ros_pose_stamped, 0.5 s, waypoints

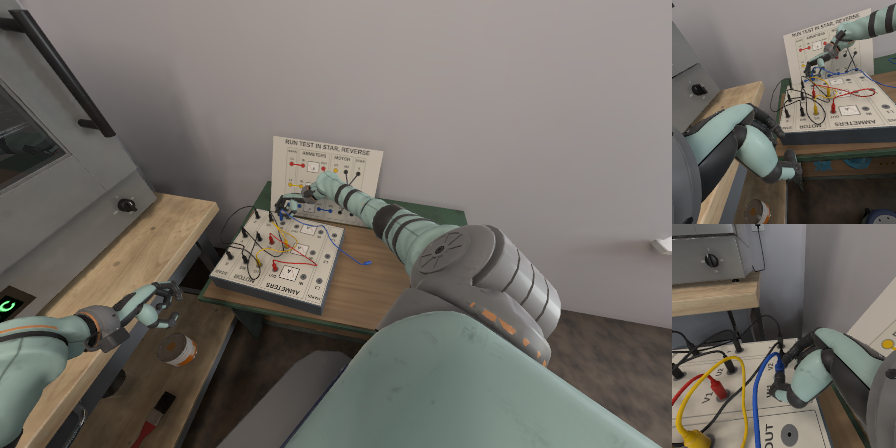R 569 -329 120, -6 74 -67, 100 7 -1, 3, tips 13 26 91, 15 46 93, 5 38 53. L 416 19 225, -25 -40 -88, -85 53 0, 11, tips 14 -22 90, 14 -57 92, 6 -36 62. Base. Head -46 46. Camera 86 -59 699, 43 -50 -75, -72 -69 5
right_pose: {position: {x: 0.5694, y: -0.3286, z: 0.1205}, orientation: {x: -0.623, y: -0.668, z: -0.274, w: 0.299}}
right_gripper: {position: 0.0030}
right_thumb: {thumb_x: 0.0132, thumb_y: 0.0260, thumb_z: 0.0907}
right_index: {index_x: 0.0154, index_y: 0.0457, index_z: 0.0930}
right_middle: {middle_x: 0.0054, middle_y: 0.0376, middle_z: 0.0528}
left_pose: {position: {x: 0.4161, y: 0.0187, z: 0.2252}, orientation: {x: 0.471, y: -0.848, z: 0.117, w: 0.213}}
left_gripper: {position: 0.0114}
left_thumb: {thumb_x: 0.0141, thumb_y: -0.0225, thumb_z: 0.0903}
left_index: {index_x: 0.0143, index_y: -0.0565, index_z: 0.0915}
left_middle: {middle_x: 0.0055, middle_y: -0.0365, middle_z: 0.0625}
base: {forward: 0.0000, left: 0.0000, turn_left: 0.000}
head: {pan: -0.810, tilt: 0.802}

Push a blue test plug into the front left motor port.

right_pose: {position: {x: 0.5739, y: -0.3311, z: 0.1139}, orientation: {x: -0.620, y: -0.679, z: -0.279, w: 0.275}}
right_gripper: {position: 0.0000}
right_thumb: {thumb_x: 0.0140, thumb_y: 0.0312, thumb_z: 0.0886}
right_index: {index_x: 0.0167, index_y: 0.0395, index_z: 0.0890}
right_middle: {middle_x: 0.0054, middle_y: 0.0366, middle_z: 0.0535}
left_pose: {position: {x: 0.4158, y: 0.0193, z: 0.2252}, orientation: {x: 0.471, y: -0.848, z: 0.117, w: 0.213}}
left_gripper: {position: 0.0113}
left_thumb: {thumb_x: 0.0139, thumb_y: -0.0223, thumb_z: 0.0906}
left_index: {index_x: 0.0144, index_y: -0.0564, index_z: 0.0919}
left_middle: {middle_x: 0.0055, middle_y: -0.0365, middle_z: 0.0626}
base: {forward: 0.0002, left: -0.0001, turn_left: 0.001}
head: {pan: -0.808, tilt: 0.801}
